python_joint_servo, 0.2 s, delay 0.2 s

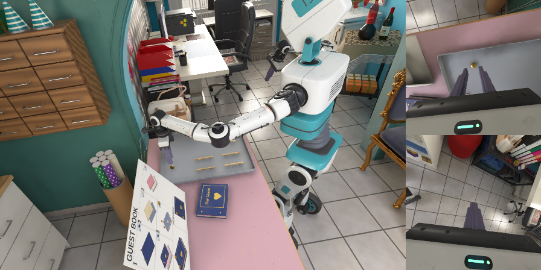R joints 66 67 -56 133 -111 95 -1, 433 -286 165, 41 -5 -91, 78 -49 38, 0. L joints 65 64 -55 57 -106 94 38, 484 585 74, 0 0 -100, 74 -67 0, 33. Torso joints 384. Base. Camera -311 1072 917, 58 -54 -62, -74 -66 -11
right.servo_j([1.154, 1.178, -0.977, 2.317, -1.945, 1.666, -0.020])
right.gripper.move(0.000)
left.servo_j([1.140, 1.110, -0.963, 0.996, -1.845, 1.649, 0.655])
left.gripper.move(0.033)
torso.move(0.384)
base.move(0.000, 0.000, 0.000)

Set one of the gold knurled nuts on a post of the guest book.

right.servo_j([1.154, 1.177, -0.978, 2.317, -1.945, 1.667, -0.020])
left.servo_j([1.106, 1.093, -0.969, 0.967, -1.845, 1.601, 0.645])
